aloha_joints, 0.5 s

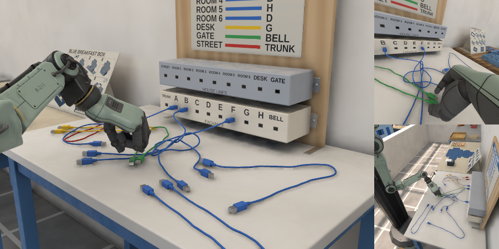R joints -50 -9 111 -37 -81 95, 447 245 47, 25 30 -92, 78 -63 0, 18, tips 19 30 149, 20 81 150, 8 53 90, -14 48 79. Torso joints 757. Base. Camera 50 -609 366, 53 80 -27, 83 -56 -2
[-0.865, -0.157, 1.946, -0.648, -1.412, 1.659, 0.15, 0.019, 0.030, 0.149, 0.020, 0.081, 0.150, 0.008, 0.053, 0.090, -0.014, 0.048, 0.079, 0.757, 0.000, 0.000, 0.000]

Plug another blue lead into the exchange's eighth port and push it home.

[-0.884, -0.089, 1.826, -0.657, -1.376, 1.701, 0.16, 0.019, 0.030, 0.149, 0.020, 0.082, 0.150, 0.008, 0.053, 0.090, -0.014, 0.048, 0.080, 0.757, 0.000, 0.000, 0.000]
